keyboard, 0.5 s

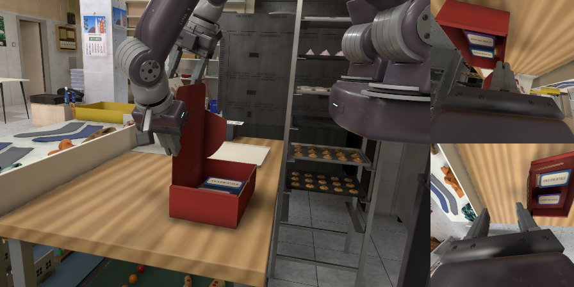R -83 48 842, -33 94 9, 90 34 -29, 58. L -84 186 675, 18 80 57, -95 0 30, 3. Base. Camera 347, 1 25 97, 100 -4 0

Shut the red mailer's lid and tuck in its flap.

R> d30 f10 s22 k1 l6 L> x3
